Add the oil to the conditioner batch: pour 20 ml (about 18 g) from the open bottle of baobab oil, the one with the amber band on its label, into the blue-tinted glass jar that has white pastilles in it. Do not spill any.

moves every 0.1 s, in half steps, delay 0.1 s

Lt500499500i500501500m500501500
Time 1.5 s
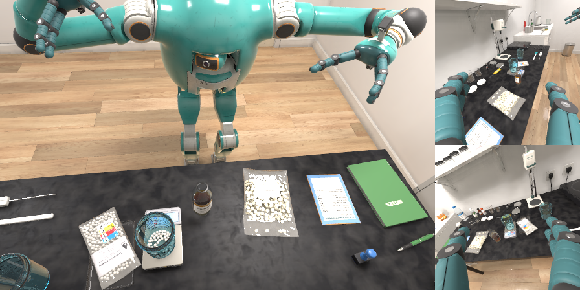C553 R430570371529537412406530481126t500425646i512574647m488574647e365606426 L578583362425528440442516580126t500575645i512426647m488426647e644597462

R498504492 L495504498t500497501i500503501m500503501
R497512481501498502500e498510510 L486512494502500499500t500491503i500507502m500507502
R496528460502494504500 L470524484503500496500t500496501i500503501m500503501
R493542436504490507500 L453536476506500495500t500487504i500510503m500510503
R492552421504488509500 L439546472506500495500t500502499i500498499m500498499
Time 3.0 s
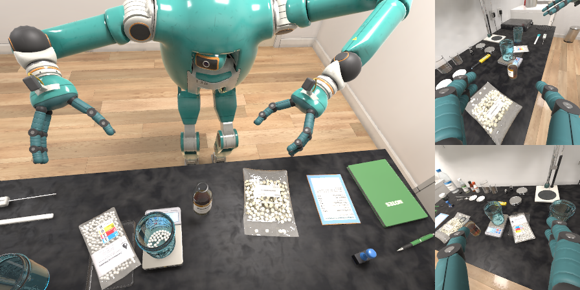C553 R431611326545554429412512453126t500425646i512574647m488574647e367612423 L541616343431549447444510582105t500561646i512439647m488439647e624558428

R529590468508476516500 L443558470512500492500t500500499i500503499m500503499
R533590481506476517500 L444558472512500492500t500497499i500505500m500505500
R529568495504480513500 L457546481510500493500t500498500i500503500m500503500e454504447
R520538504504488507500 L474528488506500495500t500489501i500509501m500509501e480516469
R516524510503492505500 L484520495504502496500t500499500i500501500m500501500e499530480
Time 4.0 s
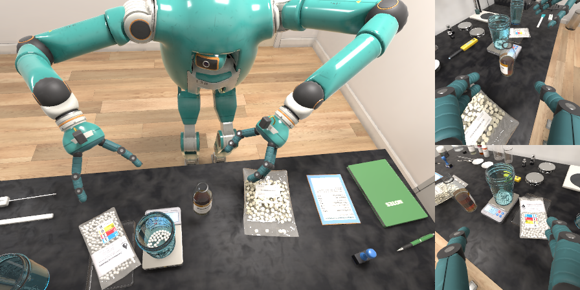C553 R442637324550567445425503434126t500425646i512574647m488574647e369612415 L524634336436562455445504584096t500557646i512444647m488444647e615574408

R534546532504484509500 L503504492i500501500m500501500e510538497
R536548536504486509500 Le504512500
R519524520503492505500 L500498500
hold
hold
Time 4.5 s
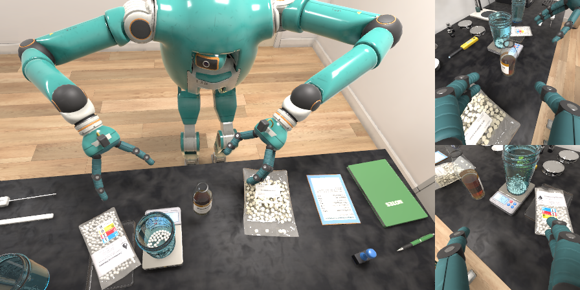C553 R448645330551571452431501427126t500425646i512574647m488574647e370613414 L525635335437563454444504583094t500556645i512445647m488445647e617579408

hold
R500500500 Lt500496500i500504500m500504500
hold
Li500504500m500504500
Lt500497500
Lt500499500
Lt500497501i500504500m500504500
R501500502t500503500i500498500m500498500 Lt500494501i500507500m500507500
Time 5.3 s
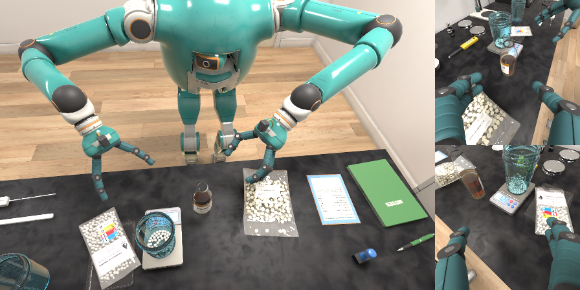C553 R448645330551571452431501427126t500425646i512574647m488574647e370613414 L525635335437563454444504583084t500551645i512450647m488450647e617579408

R510498506500502500500t500506503i500495502m500495502 L499498507502500499500t500496500i500504500m500504500
R523498511500504500500t500503500i500497500m500497500 L499496516t500501500i500498500m500498500e501482506
R546496520500506500500t500504501i500497501m500497501 L498494528503502496500t500506500i500494500m500494500e499474507
R565496528500508500500t500511502i500492502m500492502 L494492538506504495500t500506500e501468511
R579494533501510502500t500502499i500497499m500497499 L493492546508506494500
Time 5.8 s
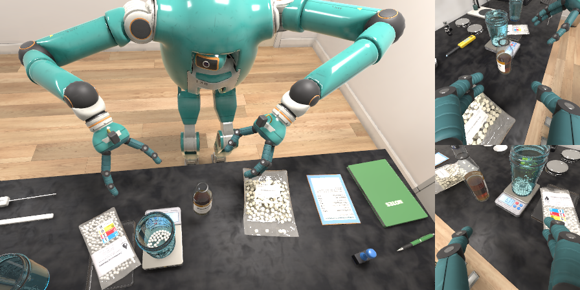C553 R457644334549571450428501431119t500433647i512568648m488568648e372615411 L524633341437565457446503584085t500552646i512449647m488449647e617574409

R580496532501510502500t500500498 L495492549508506494500
R585496527500512500500t500498497i500500498m500500498 L493492550506506495500
R586498520500514500500t500501499i500498499m500498499 L493490550505506493500
R582500508501516502500t500503500i500496500m500496500 L493490546505506493500
R578502500503518501500t500505500i500496500m500496500 L494492543506504495500
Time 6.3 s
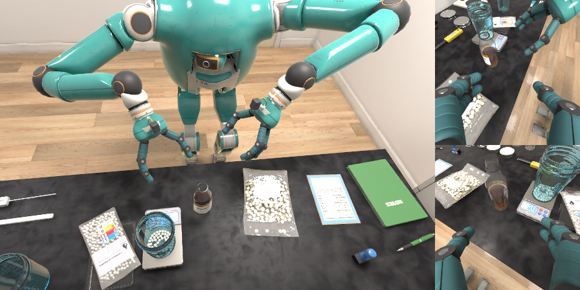C553 R479644340541572444420500440111t500435646i512563647m488563647e387626392 L522631354439571464450502587088t500553646i512448647m488448647e618569413

R557502494501514502500i500496500m500496500 L496494533507504496500
R536504491500510500500i500496500m500496500 L497496521
R515502495t500502500i500496500m500496500 L496498511
Rt500502500
R500500500t500502500i500497500m500497500
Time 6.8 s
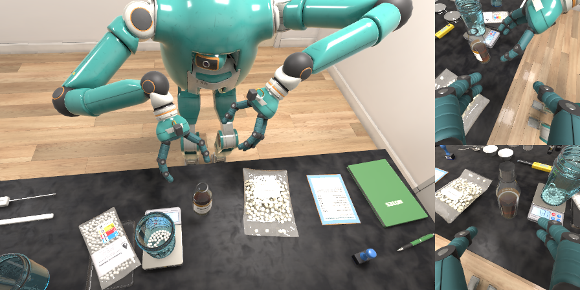C553 R487644339537572441415500447101t500440646i512558647m488558647e398630384 L521630359440573467452500588088t500553646i512448647m488448647e618568414

Rt500512501i500490501m500490501
R501502497t500503500i500496500m500496500 L500500500
R508508485t500502500i500496500m500496500
R516516470t500503499i500497499m500497499
R525526452t500501500i500496500m500496500
